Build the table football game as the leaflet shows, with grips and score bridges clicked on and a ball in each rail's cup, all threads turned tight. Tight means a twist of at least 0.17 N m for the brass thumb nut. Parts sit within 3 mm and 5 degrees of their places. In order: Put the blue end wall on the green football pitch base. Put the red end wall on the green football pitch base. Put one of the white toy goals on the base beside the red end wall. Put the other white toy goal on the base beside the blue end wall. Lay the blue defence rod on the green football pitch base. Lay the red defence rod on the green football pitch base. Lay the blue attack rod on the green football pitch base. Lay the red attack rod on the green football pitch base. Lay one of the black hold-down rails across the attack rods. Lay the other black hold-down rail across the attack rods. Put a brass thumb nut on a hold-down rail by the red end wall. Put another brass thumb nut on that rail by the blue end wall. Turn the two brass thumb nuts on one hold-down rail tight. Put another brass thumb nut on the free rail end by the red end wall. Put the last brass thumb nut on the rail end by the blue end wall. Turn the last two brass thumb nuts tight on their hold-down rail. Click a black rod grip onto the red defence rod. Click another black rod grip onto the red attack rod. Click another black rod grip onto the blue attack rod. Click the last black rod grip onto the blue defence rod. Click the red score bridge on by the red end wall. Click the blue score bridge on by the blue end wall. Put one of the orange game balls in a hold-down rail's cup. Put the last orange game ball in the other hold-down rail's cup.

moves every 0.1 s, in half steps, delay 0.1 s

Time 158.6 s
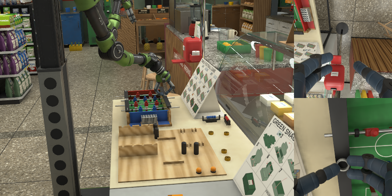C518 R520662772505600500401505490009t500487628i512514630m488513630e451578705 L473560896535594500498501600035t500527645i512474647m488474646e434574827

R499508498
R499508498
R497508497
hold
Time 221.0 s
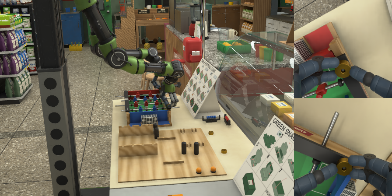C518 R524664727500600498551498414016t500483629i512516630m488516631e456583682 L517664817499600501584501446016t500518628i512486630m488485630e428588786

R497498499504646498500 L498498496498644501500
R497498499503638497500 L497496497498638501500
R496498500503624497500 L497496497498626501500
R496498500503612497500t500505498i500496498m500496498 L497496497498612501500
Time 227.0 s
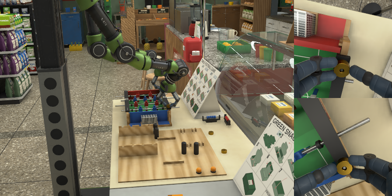C518 R524664727500600500596500473018t500482630i512517631m488517631e467577688 L517664817500600500598500519017t500518630i512483631m488483631e421589781

R497500499500552500500t500505497i500497497m500496497 L497500497500550500500t500495497i500503498m500503498
R497500499500582500500i500497498m500495498 L497500497500582500500t500493496i500504498m500504498
R497498499499608498500t500504498 L497500497500608500500i500504498
R497498499500626500500i500497498m500495498 L497498497500626500500i500505498m500504498
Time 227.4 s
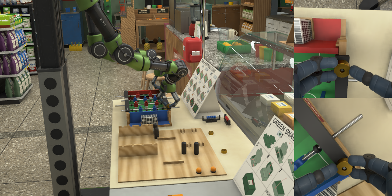C518 R524664727500600500587500450016t500483629i512516630m488518630e464579686 L517664817500600500600500495016t500518629i512484630m488484630e422589782

R497498499502638499500t500505498i500496498 L497498497499638498500
R497498499502642499500t500505497m500494498 L497498497499642498500
R497498499501644497500 L497498497497644499500
R497498497501644497500 L497498499498644501500
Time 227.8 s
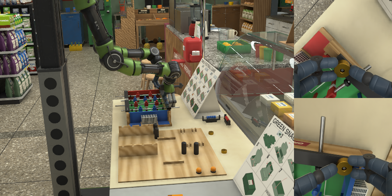C518 R524664727500600499524499403016t500483629i512516630m488517631e451585680 L517664816500600501565501424016t500517629i512484630m488484630e431587788

R497498499503634497500 L496498500498634501500
R497498499503620497500 L496498500498620501500
R496498500503606497500t500504498i500497499m500496498 L496498500499604503500t500495498i500503499m500503499
R496498502503574497500t500502499i500499499m500499499 L496498500499572503500t500498499i500501499m500501499
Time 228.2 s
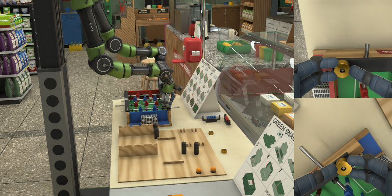C518 R524664727499600499444498417016t500483629i512515630m488517631e439588676 L517664816501600501488501401016t500517629i512484630m488484630e444583794

R496498502501538497500t500499500i500501500m500501500 L497498499499538503500t500501500i500499500m500499500
R496498502499514498500t500498500i500502500m500502500 L497498499501514502500t500502500i500498500m500498500
R497498499499500498500t500497500i500503500m500504500 L497498499500502500500t500503500i500497500m500497500
R497498499499470498500m500503500 L497498499500470500500
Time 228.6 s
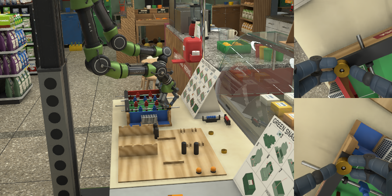C518 R524664727499600500421499439019t500481629i512516631m488517631e436588676 L516664816500600500457500410018t500519629i512483630m488483630e450581796

R497498499499436498500i500502500 L498498501500434500500m500498500
R497498499500408500500 L499498498500406500500i500499500
R499498498500386500500 L499498498500386500500i500499500m500499500
R499498498502368499500i500501500 L499498498500370500500
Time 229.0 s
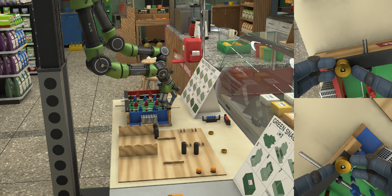C518 R524664727500600499443499418023t500479629i512519631m488520631e438588676 L516664816500600500487500401023t500521629i512480630m488481630e445583795

R500498500503360501500 L499498498499360498500
R498498501503356501500i500501500 L499498498499358498500
R500496500501356502500t500499501 L499498498501358497500t500501500
R497496499501360502500 L499498498501360497500
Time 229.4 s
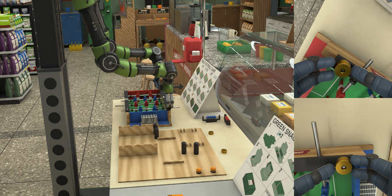C518 R524664727501600499523499403024t500479629i512520631m488520631e450585679 L517664816499600500565501424024t500521629i512480631m488480630e433587789

R497496499499372503500 L500498500501372497500
R497498497499386503500 L500496500503386497500
R497498497499406503500t500505500i500495500m500495500 L500496500503408497500t500495500i500505500m500504500
R497498497499440503500 L499496498503442497500
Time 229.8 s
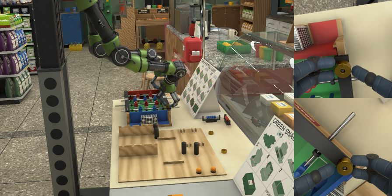C518 R524664727501600500586499449025t500478630i512520631m488520631e463579686 L517664817499600499600501494025t500522629i512480631m488480630e423589783

R497498499498472501500t500505500i500495500m500495500 L499498498501472497500t500495500i500505500m500504500
Rt500505500i500500499m500500499 Lt500501500i500505500m500505500
Rt500501499i500499499m500498499 Lt500499500i500501500m500500501
Rt500503497i500497498m500496498 Lt500497498i500502499m500501499
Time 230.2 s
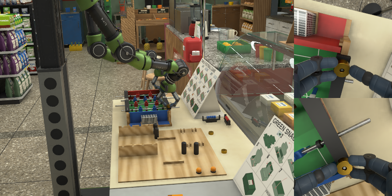C518 R524664727500600500596500474017t500483630i512517631m488517631e467577689 L517664817500600500598500520017t500518630i512484631m488484630e421589781

Rt500503497i500495498m500495498 Lt500493497i500502498m500502498
Lt500495497
R497498499500502500500t500504498i500495498m500494498 L499498498500502500500t500495498i500503499
R497498499500528500500t500505498i500495498 L497498499500528500500t500496498
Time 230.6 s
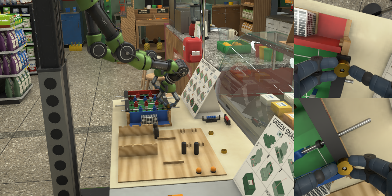C518 R524664727500600500596500474016t500484629i512516631m488517631e467577689 L517664817500600500598500520016t500517629i512484630m488484630e421589781

R498498501500562500500 L497498499500562500500i500504498m500503499
R498498501500592500500t500505497m500494497 L497498497500590500500
R498498501500614500500t500503498i500497499m500496498 L497498497499614498500t500495498i500504498m500503499
R499498498502630499500 L497498497499630498500t500494497i500505498m500504498
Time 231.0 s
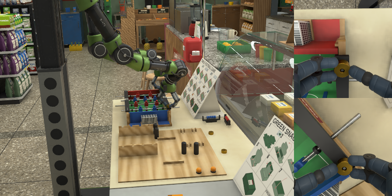C518 R524664727500600499584500446016t500484629i512516631m488517631e463579686 L517664817499600500600501490015t500517629i512484630m488484630e423589783

R499498498502638499500t500504498i500496498 L497498497499640498500
R499498498502642499500t500505498m500495498 L497498499499644498500
R499498498501642497500t500506497 L497498499497644499500
R499498498501640497500 L496498500498642501500
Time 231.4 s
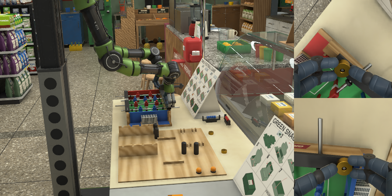C518 R524664727499600499517499401016t500483629i512516631m488517631e450585679 L517664816500600501560501420015t500517629i512485630m488484630e433587789

R497498499501628497500i500496498 L496498500498630501500
R497498499501616497500m500495497 L496498500499616503500
R497498499500596496500t500504498i500497498m500497498 L496498500499596503500t500496498i500503499m500502499
R498498501500562496500t500501500i500499500m500499500 L496498500499562503500t500499500i500501500m500501500
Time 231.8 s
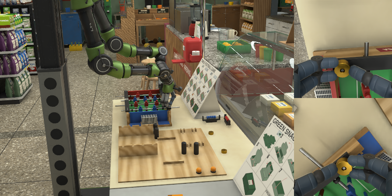C518 R524664727499600499440499420015t500483629i512516630m488516631e439588676 L517664816501600500483501401015t500517629i512485630m488484630e445583795

R497498499501530497500t500499500i500501500m500501500 Lt500501500i500499500m500499500
Rt500497500i500502500m500502500 L497498499500510500500t500503500i500498500m500498500
R497498499499492498500t500496500i500504500m500504500 L497498499500494500500t500503500i500497500m500496500
R497500499497458499500 L497498499500460500500i500497500m500497500
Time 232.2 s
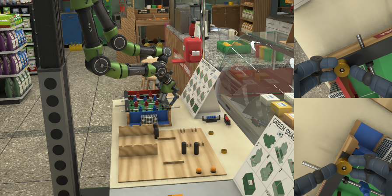C518 R524664727500600501420500440018t500482629i512517631m488517631e436588676 L516664816500600500457500410018t500519629i512483631m488483630e450581796

R497500499497426499500t500499500 L500498500500426500500
R497498499500400500500 L499498498500398500500i500498500
R497498499500380500500t500499500 L499498498500380500500m500499500
R497498499503366501500 L499498498500366500500
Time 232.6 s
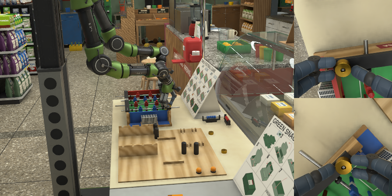C518 R524664727500600499448499415024t500479629i512520631m488521631e439588676 L516664817500600500492500400023t500521629i512481631m488481630e445583795

R500498500503358501500 L499498498499360498500
R500496500503356501500 L499498498499358498500
R499496498501356502500 L499498498501356497500
R497498497499362503500 L500498500501364497500
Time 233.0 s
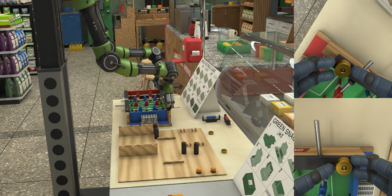C518 R524664727501600500529499404025t500478629i512520631m488521631e451585680 L516664816499600500569501428024t500521630i512480631m488480630e432587788

R497498497499376503500 L500498500501376497500
R497498497499388503500t500501500i500499500m500499500 L500498500503390497500t500499500i500501500
R497496497499418503500t500505500i500495500m500494500 L499496498503418497500t500495500i500505500m500505500
R497496499498452501500 L501496497503454497500
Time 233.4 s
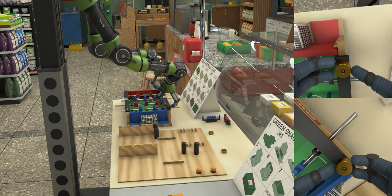C518 R524664727501600501589500454025t500478629i512520631m488521631e464579686 L517664817499600499600501499024t500521630i512480631m488480630e423589782

R497498499t500505500i500495500m500494500 L499498498t500495500i500505500
R497500499498494501500t500501500i500499499m500499499 L497498499500494500500t500501500i500505500m500499500
R497500499498520501500t500502498i500498498m500497498 L497500499500520500500t500498498i500501499m500502499
R497500499500556500500t500505497i500496498m500495497 L497500499500554500500t500495497i500502498m500503498
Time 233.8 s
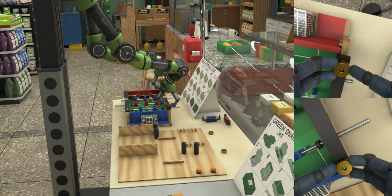C518 R524664727500600500596500473017t500482630i512516631m488517632e467577689 L517664817500600500598500520017t500518630i512484631m488482631e421589781

R499498498500586500500t500506496i500495498m500494497 L497500499500584500500m500503499
R497498499500610500500 L497498497500610500500i500502499
R497498499500626500500 L497498497500628500500t500495498
R497498499501638497500 L497498497499640498500t500494497i500503499m500503499
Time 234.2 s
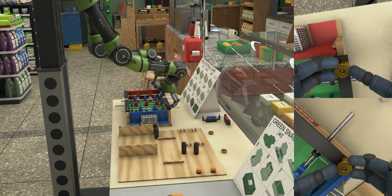C518 R524664727500600499575499434016t500483629i512516630m488516631e461580684 L517664817499600500597501476016t500518629i512485630m488483630e424589783

R497498499501642497500 L497498497499642498500t500493497m500504499
R497498499501644497500 L497498497497644499500i500504498
R497498499502642499500 L495498498498644501500
R497498499503632497500 L496498500498632501500m500504498
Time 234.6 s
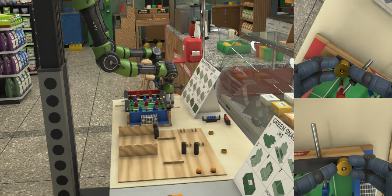C518 R524664727500600498499498400016t500483629i512516630m488516631e447586678 L517664816501600501545501411016t500517629i512485630m488483630e435586790

R497498499503618497500 L496498500499618503500
R497498499502602495500t500504498i500497498m500496498 L496498500499602503500t500495498i500503499m500503499
R496498502503570497500t500502499i500499499m500499499 L496498500499570503500t500498499i500501500m500501500
R496498502501536497500t500499500i500501500m500501500 L496498500499536503500t500501500i500499500m500499500
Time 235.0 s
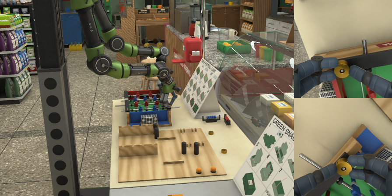C518 R524664727499600499431499428016t500482629i512516630m488516631e438588676 L517664816501600501471501404016t500517629i512485630m488483630e447582795

Rt500498500i500502500m500502500 Lt500502500i500498500m500498500
Rt500497500i500503500m500503500 Lt500503500i500496500m500496500
R496498502499490498500i500503500m500503500 L497498499500490500500i500497500m500497500
R499498498499478498500 L497498499500478500500t500502500m500499500
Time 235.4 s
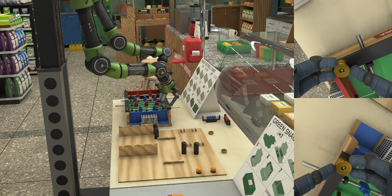C518 R524664727499600500420500440021t500480629i512518631m488518631e436588676 L516664816500600500457500410020t500519630i512482631m488481630e450581796

R499498498499470498500t500501500 L499498498500470500500i500499500
R499498498500466500500t500501500i500501500m500501500 L499498498500468500500i500499500
R499500498500466500500t500500501 L499498498500466500500
R499498498500466500500 L499498498500466500500
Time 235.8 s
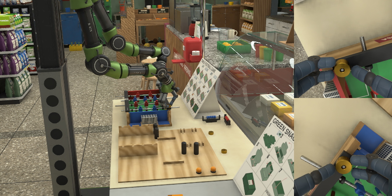C518 R524664727500600500431500428023t500480629i512520631m488520631e437588676 L516664816500600500471500404024t500521630i512480631m488480630e448582796

R499498498500466500500t500499500 L497498499500466500500
R497498499500466500500 L497498499500466500500
R497500499500446500500 L498498501501448497500
R497500497500412500500 L499500498502412499500
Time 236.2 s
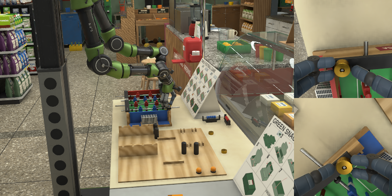C518 R524664727500600500448500415024t500479629i512520631m488520631e439588676 L516664816500600500492500400024t500521630i512480631m488480630e445583795

R497498499501380502500 L499498498500380500500
R498498501501362502500 L499498498499362498500
R500498500501358502500 L499498498499358498500
R497498499501356502500 L499498498501356497500
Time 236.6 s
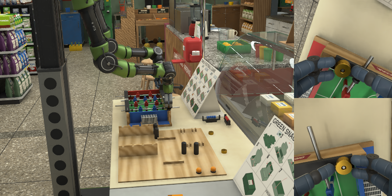C518 R524664727501600499510499400024t500479629i512520631m488520631e448586679 L517664817499600500554501416024t500521630i512480631m488480630e435587790

R497496499501364502500 L499498498501364497500
R497496499499378503500 L499498498501378497500
R497496497499390503500t500501501i500498500m500498500 L500496500503392497500t500498500i500502500m500501500
R497498497499420503500t500505501i500495500m500494500 L500496500503422497500t500495500i500505500m500505500
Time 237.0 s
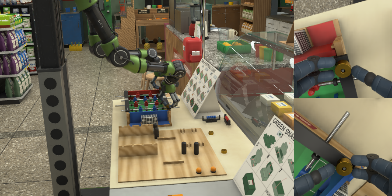C518 R524664727501600500581499441024t500479629i512520631m488520631e462580685 L517664816499600499599501484024t500521630i512480631m488480630e424589783

R497498499499454503500t500505500i500495500 L502496499501456497500t500495500i500505500
R497498499t500505500i500495500m500494500 L499498498501482497500t500500499i500505500m500505500
Rt500501499i500499500m500499499 Lt500499499i500501499m500501500
Rt500504498i500498499m500497498 Lt500496498i500502498m500502499
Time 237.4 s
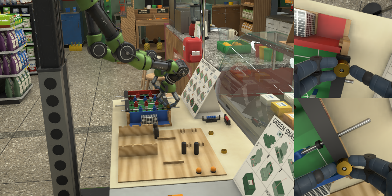C518 R524664727500600500596500474018t500482630i512517631m488517632e467577689 L517664817500600500598500520018t500519630i512483631m488483631e421589781

Rt500506496i500496497m500495497 Lt500493497i500503498m500503498
Rt500507496i500495497m500494497 Lt500493497i500504498m500504498
hold
R497498499500510500500 L497498499500510500500i500505498
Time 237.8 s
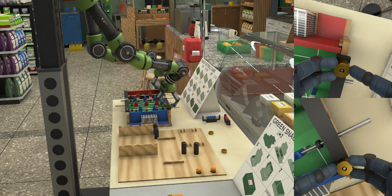C518 R524664727500600500596500474017t500483629i512517631m488517631e467576689 L517664817501600500598499520017t500518629i512484630m488483631e421589781

R497498499500542500500 L497498497500542500500m500505498
R497498499500574500500t500506497 L497498497500574500500
R499498498501600497500 L497498497500600500500
R499498498501620497500 L497498497500622500500
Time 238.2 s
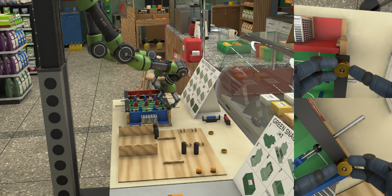C518 R524664727500600499589500454016t500483629i512516630m488517631e465578687 L517664817500600500600500499016t500518629i512484630m488484630e422589782

R497498499502620499500 L497498497499620498500
R497498499503598501500 L499498498498598496500
R497498497503570501500 L499498498499570498500
R497498499500494500500 L497498499500494500500
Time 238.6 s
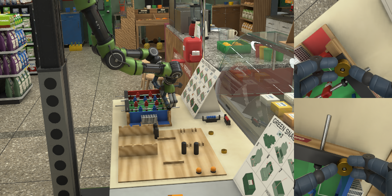C518 R524664727500600499540499408016t500483629i512515630m488517631e454584681 L517664816500600500577500436015t500517629i512483631m488486630e429588787

Ri500498499m500492496
hold
L497498499
hold
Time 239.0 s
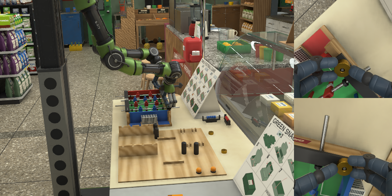C518 R524664727500600499542499409016t500484629i512516630m488517631e454584681 L517664816500600501578500438015t500517629i512484631m488485630e429588786

hold
hold
L497498499500502500500
hold
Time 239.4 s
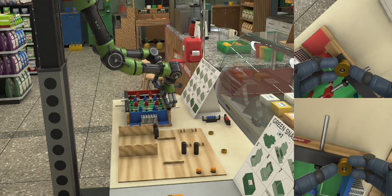C518 R524664727500600499542499409016t500484629i512516630m488517631e454584681 L517664816500600501579500438015t500517629i512484631m488485630e429588786

hold
hold
L497498499499530498500
L497498499500562500500
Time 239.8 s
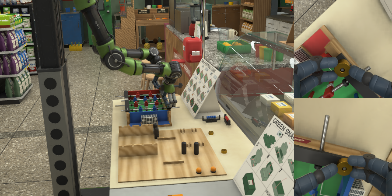C518 R524664727500600499542499409016t500484629i512516630m488517631e454584681 L517664816500600501578501437015t500517629i512484631m488485630e429588787

L497498499500584500500
L498498501498590501500
L498496501498592501500
L500498500500474500500i500507496m500500499
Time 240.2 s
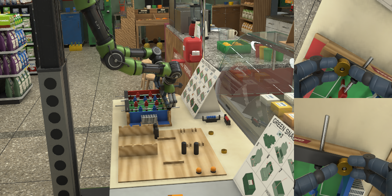C518 R524664727500600499542499409016t500484629i512516630m488517631e454584681 L516664816500600501544501410015t500517629i512483631m488486630e435586790

hold
hold
hold
hold
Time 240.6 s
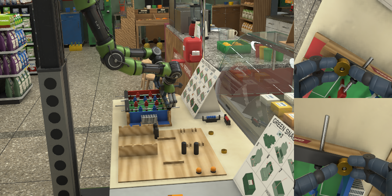C518 R524664727500600499542499409016t500484629i512515630m488517631e454584681 L516664816499600501553501415015t500517629i512483631m488486629e434587789

R497498499t500506497i500496499m500491495 L499496503499500498500t500492497i500509496m500503500
R497498497502502499500t500512493i500492496m500487492 L500496504t500487493i500513494m500507498
Rt500515490i500489494m500484490 Lt500483489i500516491m500510495
L502496504499500498500m500509495
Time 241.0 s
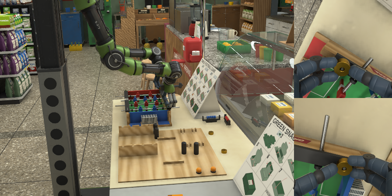C518 R524664727500600499542499409015t500484629i512515630m488517631e454584681 L516664816500600501554501416015t500517629i512483631m488486629e434587789

Li500516491
hold
hold
R496498500501512502500 L502496504499512498500
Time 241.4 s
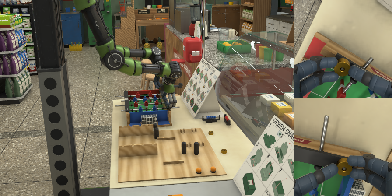C518 R524664727501600500541499409015t500484629i512515630m488517631e454584681 L516664816500600500553500415015t500517629i512483631m488487629e434587789

R496498500501524502500 L502496504499524498500
R496498500501534502500 L502496504500534500500
R495498498502536499500 L502496504500534500500
R495498498502526499500 L502494504499524498500
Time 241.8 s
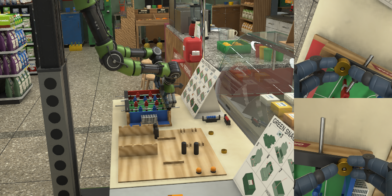C518 R524664727500600499531499405015t500484629i512515630m488517631e452584680 L516664816500600501543501410014t500516629i512483631m488488629e435586790

Lt500484490i500517490m500507497
hold
hold
L503494503500518500500
